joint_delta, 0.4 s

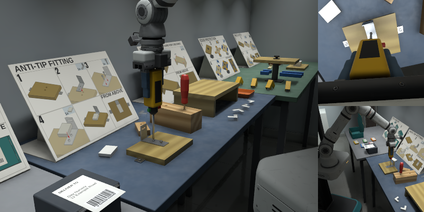R joints -27 33 97 0 50 0, 561 250 978, 1 0 -100, 45 -89 0, 42. Torso joints 525. Base. Camera -232 525 1179, 90 -33 -28, -35 -94 -1

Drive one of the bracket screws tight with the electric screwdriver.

R501507500505496501490 B500500500
